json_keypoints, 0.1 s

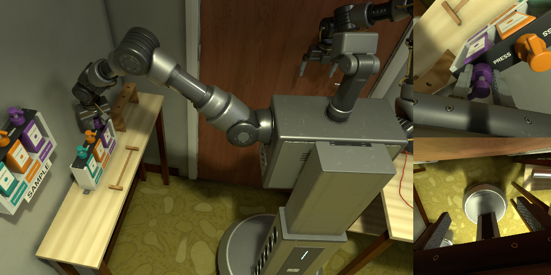R 452 -69 290, 0 0 -100, 0 -100 0, 110. L 236 793 172, 12 7 -99, -53 85 0, 31. Base. Camera -594 380 1107, 64 -1 -77, 2 -100 3
{"right": {"points": [452.0, -69.1, 410.1, 452.0, -4.2, 290.1, 451.9, -134.2, 290.1]}, "left": {"points": [221.4, 784.4, 290.6, 222.8, 814.7, 171.7, 249.8, 771.6, 171.9]}, "base": [0.0, 0.0, 0.000]}

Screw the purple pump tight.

{"right": {"points": [452.3, -69.1, 410.1, 452.3, -4.1, 290.0, 452.3, -134.1, 290.1]}, "left": {"points": [219.8, 793.4, 290.2, 236.5, 804.0, 171.4, 237.7, 784.0, 171.5]}, "base": [-0.2, 0.0, 0.000]}
